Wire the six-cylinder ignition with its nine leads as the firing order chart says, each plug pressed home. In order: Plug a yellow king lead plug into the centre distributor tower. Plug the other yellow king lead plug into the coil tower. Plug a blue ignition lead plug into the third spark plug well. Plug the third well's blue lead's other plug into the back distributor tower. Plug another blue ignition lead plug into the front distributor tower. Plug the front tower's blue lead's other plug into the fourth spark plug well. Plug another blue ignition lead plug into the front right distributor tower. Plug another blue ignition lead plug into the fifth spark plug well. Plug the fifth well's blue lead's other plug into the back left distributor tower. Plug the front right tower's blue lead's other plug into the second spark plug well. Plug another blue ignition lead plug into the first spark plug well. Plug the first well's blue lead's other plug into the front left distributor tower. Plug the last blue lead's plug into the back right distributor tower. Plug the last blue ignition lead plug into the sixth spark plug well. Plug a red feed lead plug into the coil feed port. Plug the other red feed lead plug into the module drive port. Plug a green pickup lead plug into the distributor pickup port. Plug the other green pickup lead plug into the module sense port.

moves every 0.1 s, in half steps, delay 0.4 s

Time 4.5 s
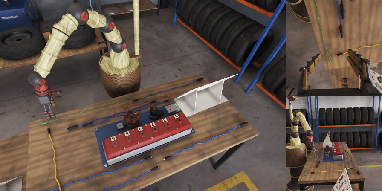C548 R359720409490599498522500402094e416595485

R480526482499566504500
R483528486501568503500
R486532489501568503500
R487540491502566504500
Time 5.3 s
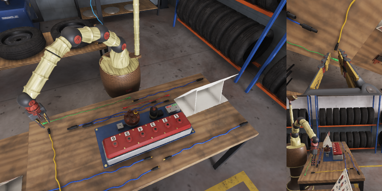C548 R346735397488599512432500427029e406618468

R501518503
hold
R502496501498500499500
hold
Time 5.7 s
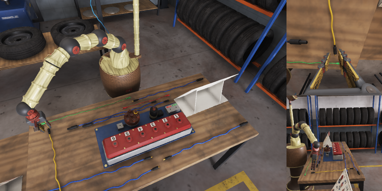C548 R344748395491598517411500453029e402631462

hold
hold
hold
R502492504
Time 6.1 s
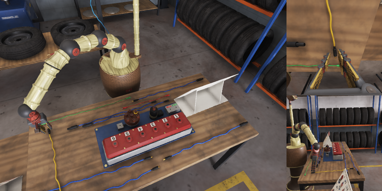C548 R344750395491598517411500455029e401632462

R503490507
hold
hold
hold
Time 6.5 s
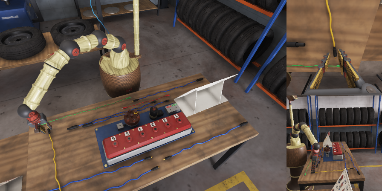C548 R344751395492598517411500455029e401633462

hold
hold
R502500501
R501504498500498500500
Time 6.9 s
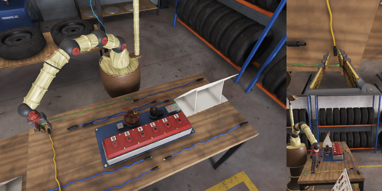C548 R344750395492598517411500455029e401632462

R502508497
R502506497499496502500
R501506498
R503506499500496500500
R501506498
